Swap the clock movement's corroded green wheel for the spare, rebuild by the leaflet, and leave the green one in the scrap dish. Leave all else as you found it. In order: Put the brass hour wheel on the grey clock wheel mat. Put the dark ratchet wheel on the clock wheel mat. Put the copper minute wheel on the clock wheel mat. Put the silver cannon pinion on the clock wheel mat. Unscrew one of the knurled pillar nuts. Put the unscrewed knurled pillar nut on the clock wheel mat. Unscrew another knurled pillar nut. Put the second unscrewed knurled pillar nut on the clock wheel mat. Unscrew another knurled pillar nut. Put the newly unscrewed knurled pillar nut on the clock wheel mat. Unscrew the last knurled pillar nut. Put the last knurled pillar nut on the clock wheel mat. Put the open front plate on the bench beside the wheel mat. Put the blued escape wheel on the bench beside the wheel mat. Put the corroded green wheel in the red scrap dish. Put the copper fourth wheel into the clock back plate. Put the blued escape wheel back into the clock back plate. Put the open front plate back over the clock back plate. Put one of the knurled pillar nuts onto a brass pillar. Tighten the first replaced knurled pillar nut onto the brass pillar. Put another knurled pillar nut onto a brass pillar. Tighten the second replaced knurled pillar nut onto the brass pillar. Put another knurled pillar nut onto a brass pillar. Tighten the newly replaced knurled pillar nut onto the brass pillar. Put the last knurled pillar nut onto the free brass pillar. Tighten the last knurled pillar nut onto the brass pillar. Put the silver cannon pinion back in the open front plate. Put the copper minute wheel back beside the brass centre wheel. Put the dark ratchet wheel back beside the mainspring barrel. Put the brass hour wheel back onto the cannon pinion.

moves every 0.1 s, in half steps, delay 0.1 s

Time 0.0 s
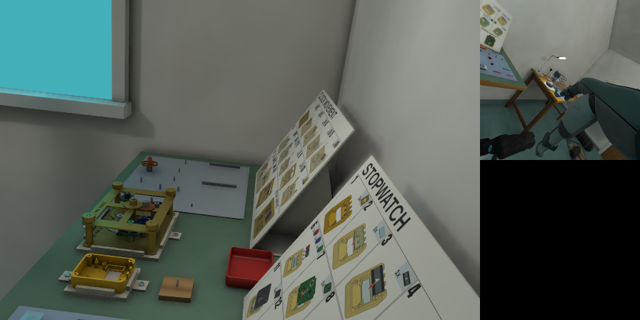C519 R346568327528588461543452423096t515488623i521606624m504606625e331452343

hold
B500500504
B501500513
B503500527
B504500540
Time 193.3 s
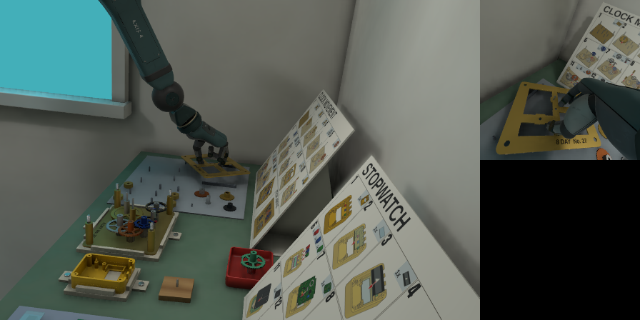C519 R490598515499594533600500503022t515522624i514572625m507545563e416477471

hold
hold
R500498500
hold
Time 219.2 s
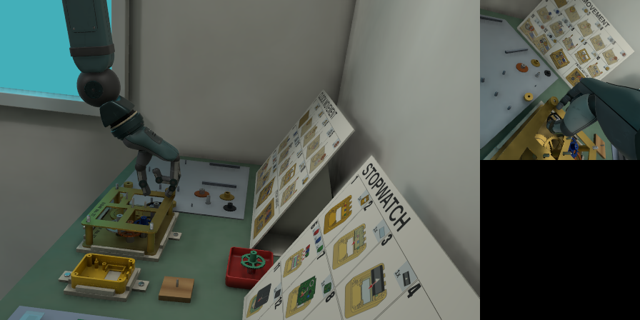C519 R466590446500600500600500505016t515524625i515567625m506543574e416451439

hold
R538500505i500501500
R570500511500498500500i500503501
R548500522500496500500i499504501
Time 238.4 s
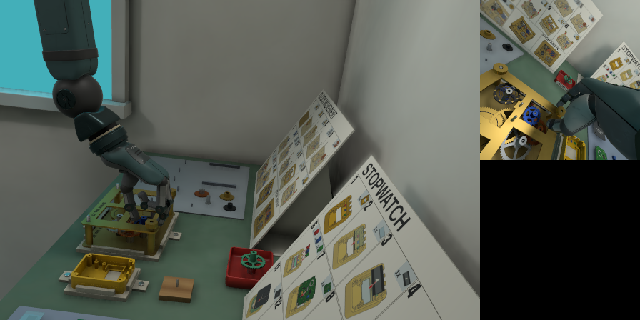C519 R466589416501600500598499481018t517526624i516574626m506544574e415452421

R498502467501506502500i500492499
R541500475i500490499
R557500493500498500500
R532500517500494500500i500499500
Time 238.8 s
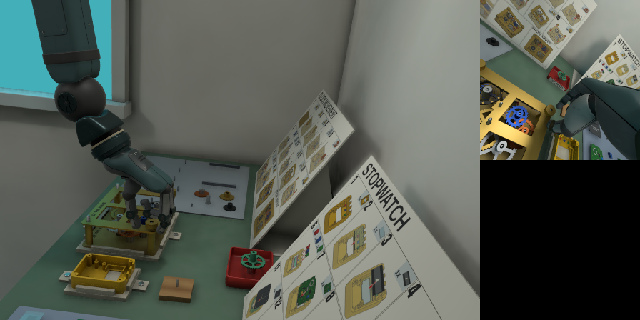C519 R471590410500600500598500478016t515525624i515568625m506544574e415453418

R515498531500492500500i500502500
R516498536500492500500t504504500
R501500532t506507500
R459500522500498497500t506509499
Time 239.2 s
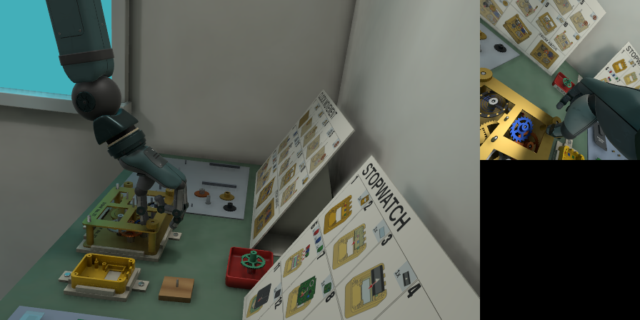C519 R473590415499600500598501483024t512518625i515569625m506544574e416454421

R442500505499502498500t502505499
R466498483500506500500t500501500
R487500468501508502500t499499500i500499500
R482502461501508502500
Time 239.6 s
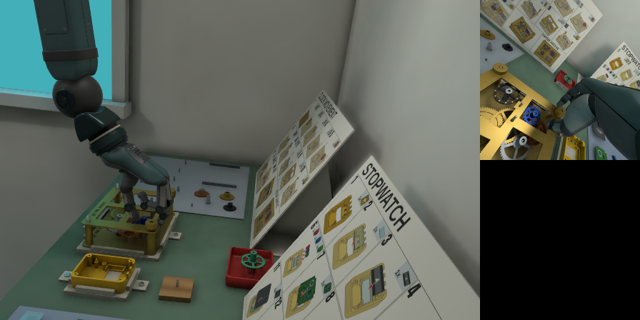C519 R466589416500600500598500481018t516526624i516574626m506544574e415452421

R497502465500506500500t499499500i499492499
R541500475i500490499
R558500495500498500500
R533502518501494502500i500499500
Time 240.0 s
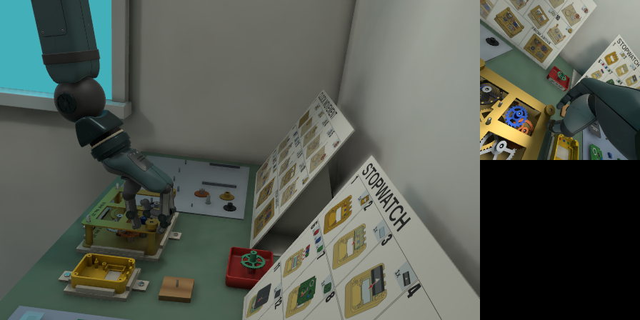C519 R471590410500600500598500478016t515525624i515568625m506544574e415453418

R515498531500492500500i500502500
R517498534499492498500
R499498530t506507500
R456498522500498500500t505510499
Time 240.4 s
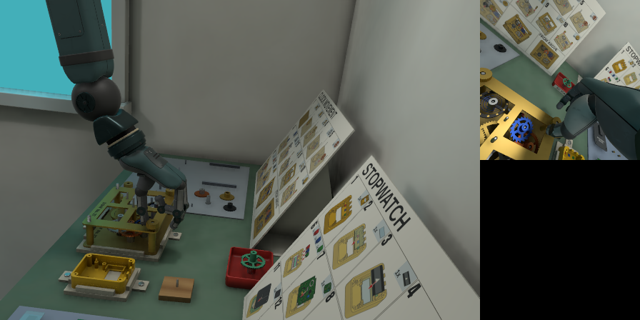C519 R473590415500600500599500483024t512517625i515569625m506544574e416454421

R442500505500502500500
R467500482500506500500t500501500
R487500468500508500500t499498500
R483502463500508500500i499495500
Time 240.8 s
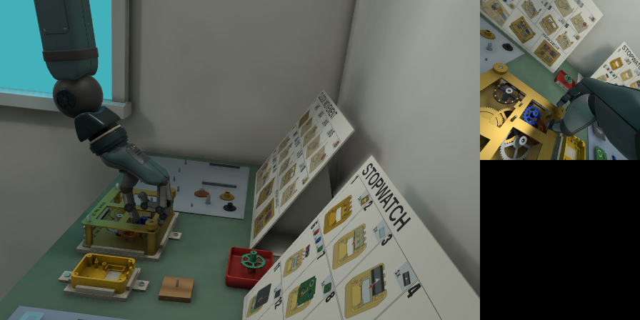C519 R466589415500600500598500481018t516526624i516574626m506544574e415452421

R498502467501508502500i499492499
R541500475501504502500i500490499
R557500493500498500500
R532500517500494500500i501500500
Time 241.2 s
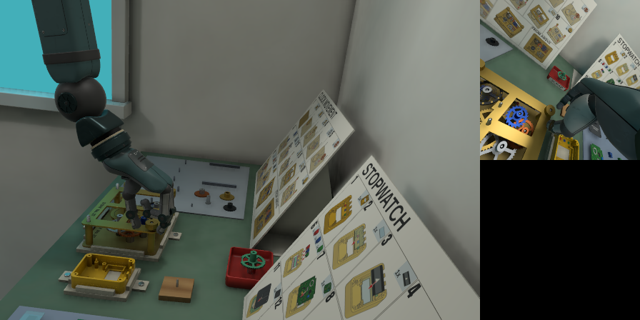C519 R471590410500600500597500478017t516524624i515568625m506544574e415453418

R513498532499492498500t500502500i500502500
R516498536499492498500t503505500
R501500532500494500500t505507500
R459500522t505509499
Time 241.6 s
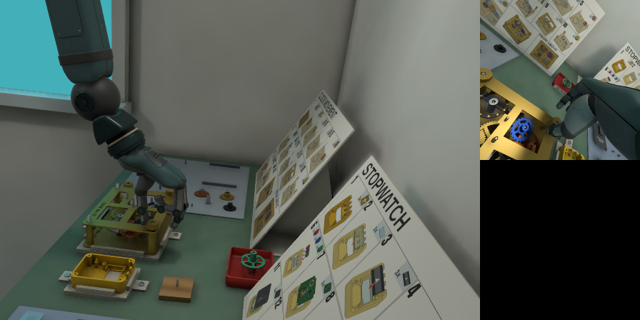C519 R474590416500600500599500483023t513519625i515569625m506544574e416454421

R441500503500502500500t502505499
R464498481500506500500t499500500
R488500469500508500500i500499500
R484502460500510500500
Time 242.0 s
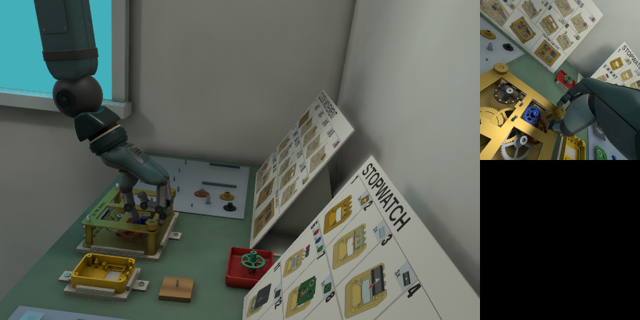C519 R466589416500600500598500481019t516526624i516575626m506544574e415452421

R499500464i499492499
R541500475i500490499
R558500495500498500500
R532502517501494502500i500499500
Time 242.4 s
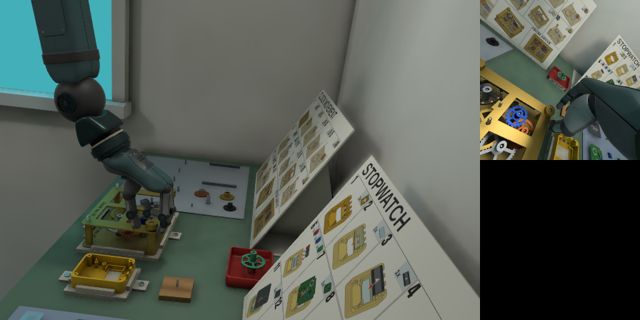C519 R471590410500600500598500478016t515525624i515568625m506544574e415453418

R512498531500492500500i500501500
R516498536499492498500t504504500i500502500
R501500532t506506499
R459500522500498500500t506509499
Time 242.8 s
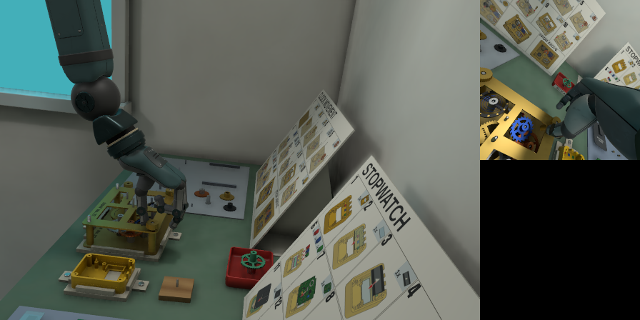C519 R473590416500600500599500483023t513519625i515569625m506544574e416454421

R442500505500502500500
R466498483500506500500t500501500
R487500468500508500500t499499500
R482502461501510502500t498498500
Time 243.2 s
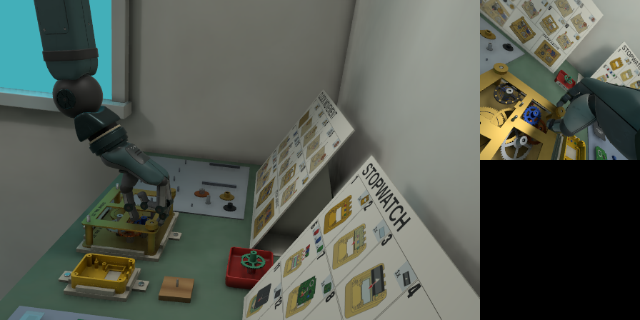C519 R466589416500600500598500482018t517526624i516574626m506544574e415452422

R478502469501508502500i499492499
R484500484i500489499
Ri501491499
hold
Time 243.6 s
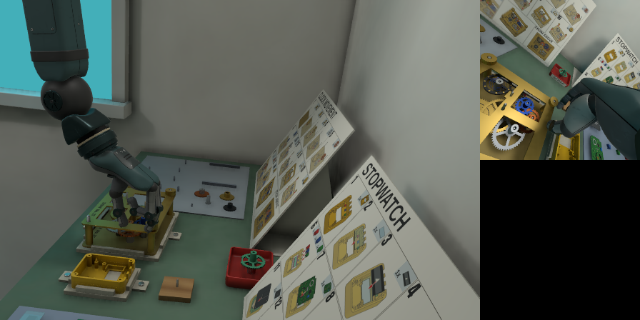C519 R463590411500600500597500477017t515524624i515569625m506544574e414451418

hold
R537500493i500499500
R570500491500498500500
R553500509500496500500i500502500
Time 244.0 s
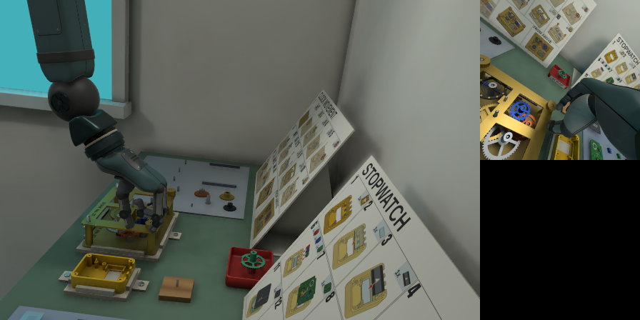C519 R468590410500600500597500477016t515524624i515565625m506544574e415452418

R517500527500494500500i500503500
R510498535499492498500t503503500i500503500
R513498535499492498500
R481500528t507508500
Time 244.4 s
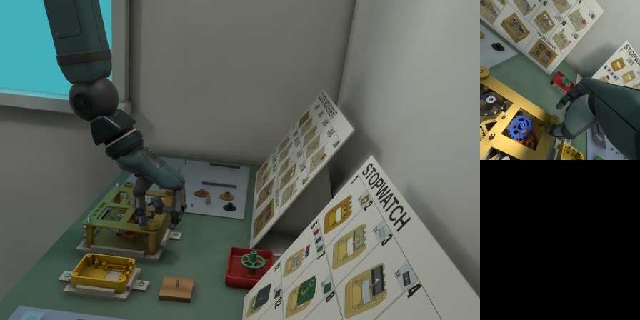C519 R473590414500600500598500482022t511518624i516568625m506544574e416454421

R445500515t504509499
R451498493500504500500t501503500
R478500474500508500500t499499500
R487502465500508500500t498498500
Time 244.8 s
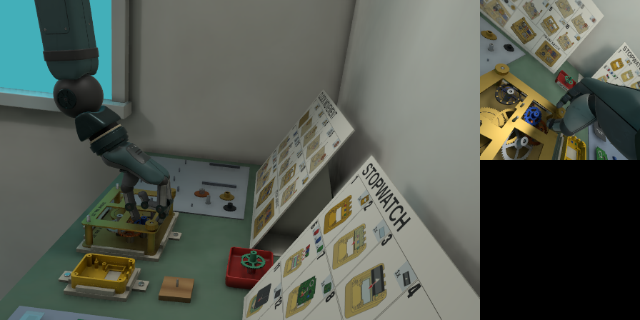C519 R466589416500600500598500482017t517526624i516572626m506544574e415452422

R485502462501508502500i498495500
R517500468i499491499
R556500482i500491499
R549500507500496500500i500497499
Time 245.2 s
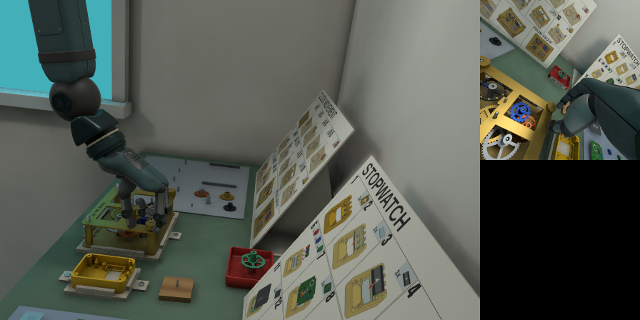C519 R468589410500600500597500478017t515525624i515569625m506544574e415452418

R519500526500494500500i500501500
R512498533499492498500
R513500535499492498500t506505500
R480500527t506508500
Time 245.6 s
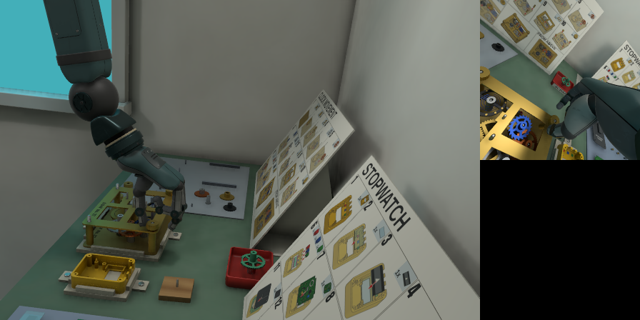C519 R473590414500600500598500482023t511518625i515569625m506544574e416454421

R443500514t504509499
R451498493500504500500t501502500
R478500474500508500500t499499500
R487502465501508502500
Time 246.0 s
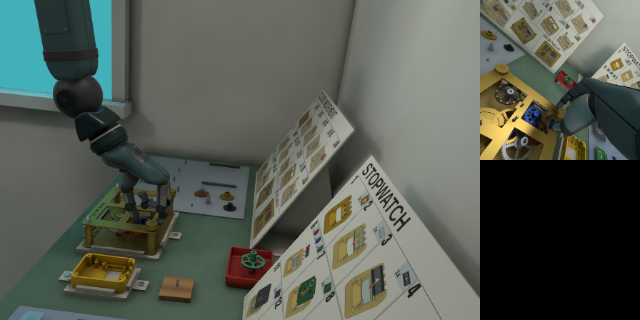C519 R466589416501600500598499482017t517526624i516573626m506544574e415452422

R485502462501508502500i499493499
R518500470i500490499
R556500482i501491499
R548500505500496500500i500498500
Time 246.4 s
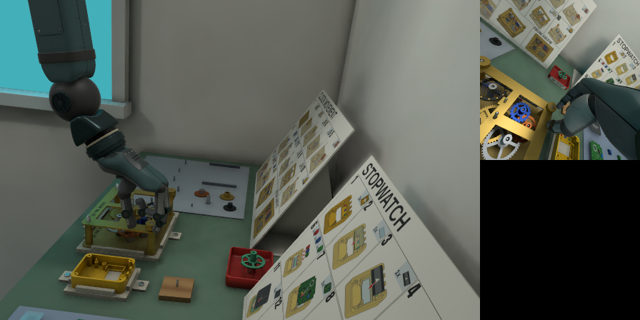C519 R468590410500600500597500478017t515525624i515569625m506544574e415452418

R519500526500494500500i500501500
R513498535500492500500
R513500535500492500500t505505500
R480500527t506508499i500501500
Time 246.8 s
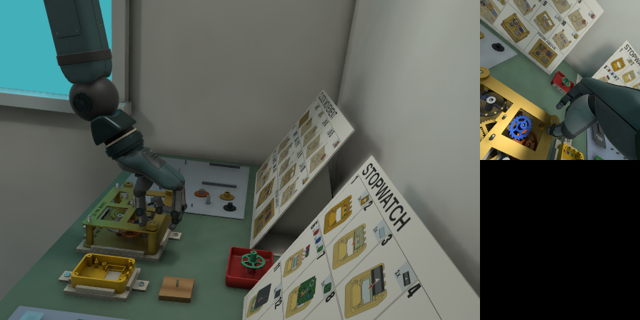C519 R473590415499600500598501482023t512518625i515568625m506544574e416454421

R443500514t504508499
R451498493500504500500t501502499
R478500474500506500500t499499500
R487502465500508500500
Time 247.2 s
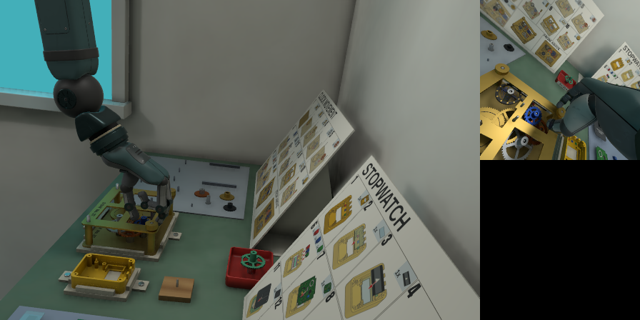C519 R466589416500600500598500482017t517526624i516572626m506544574e415452422

R485500459500510500500i499495500
R517500466i499491499
R556500482i500490499
R549500507498496501500i500497499
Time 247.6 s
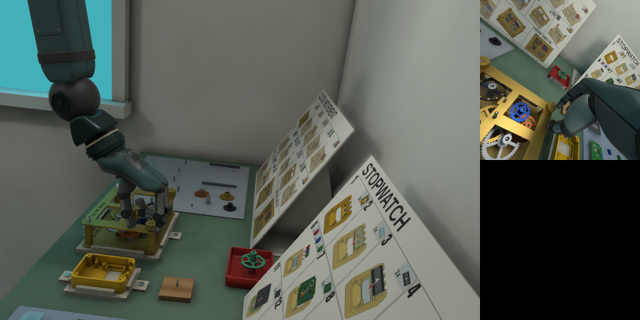C519 R468590410501600500597500478017t515524624i515569626m506544574e415452418

R519500526500492500500i500501500
R512498533500492500500
R513500535500494500500t505506500
R481500528t506508500
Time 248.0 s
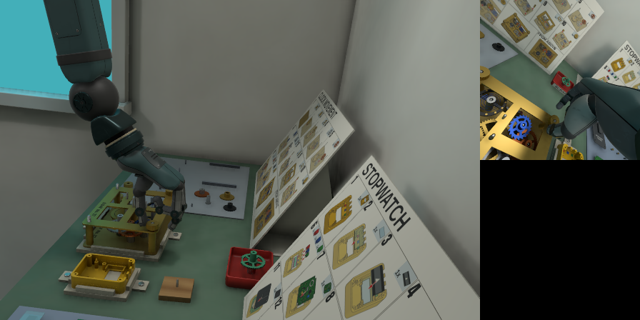C519 R473590415499600500598501483023t512518625i515569625m506544574e416454421

R443500514t504508499
R450498492500504500500t501502500
R478500474500506500500t499499500
R487502465500508500500t498498500
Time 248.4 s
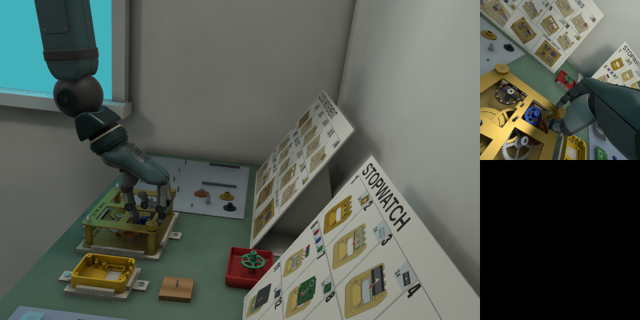C519 R466589417500600500598500482017t517526624i517572626m506544574e415452422

R485500459500510500500i498496499
R516500464i498491499
R555500480i500490499
R549500507498496501500i500497500
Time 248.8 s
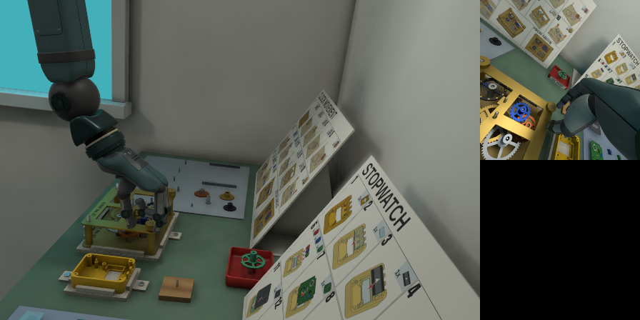C519 R468589410500600500597500477017t515524624i515569625m506544574e415452418

R519500526500492500500i500501500
R512498533500492500500
R513500535500494500500t505505500
R480500527t505508500
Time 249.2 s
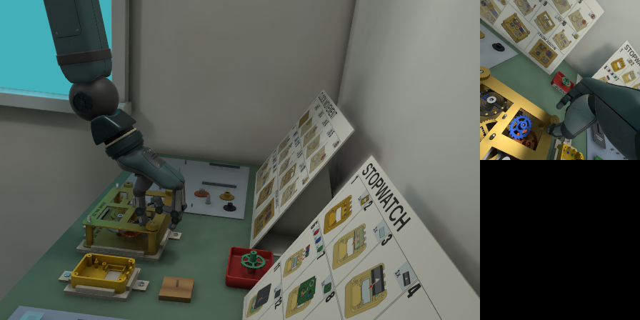C519 R473590415499600500598501483023t512518625i515569625m506544574e416454421

R443500514t503508499
R451498493499504498500t500502500
R481500474500506500500t499499500
R487502465501508502500
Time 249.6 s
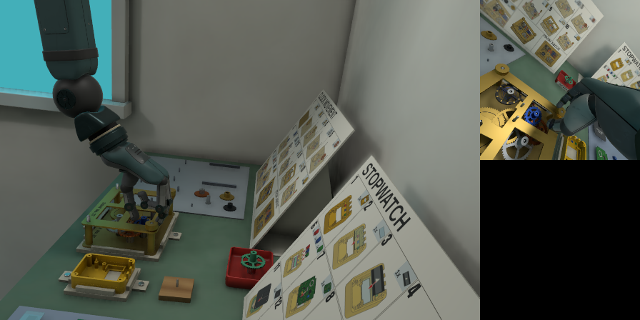C519 R466589417501600500598499482017t516526624i516573626m506544574e415452422

R484502460501510502500i498495499
R517500468i499490499
R556500482500500500500i501490499
R549500507498496501500i501497500
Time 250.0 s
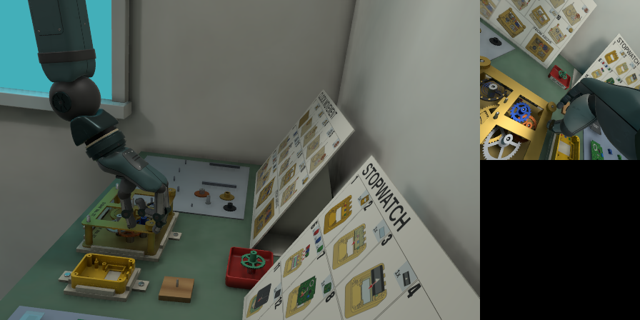C519 R468589410500600501597500477017t515525624i515569625m506544574e415452418

R515500524500494500500i500501500
R488498521
R478500511t504505499
R485500503
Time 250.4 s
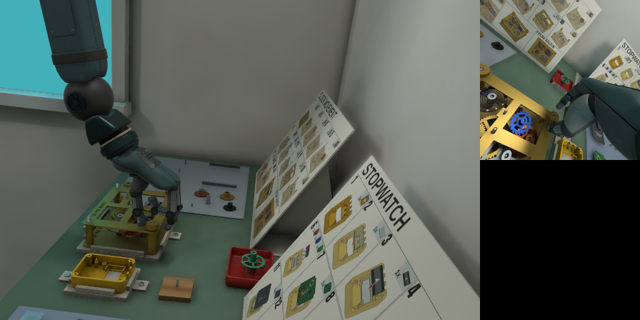C519 R470590413500600500598500480018t514523625i515569625m506544574e416453420

R493500500t501501500
Rt500499500
hold
R500498500
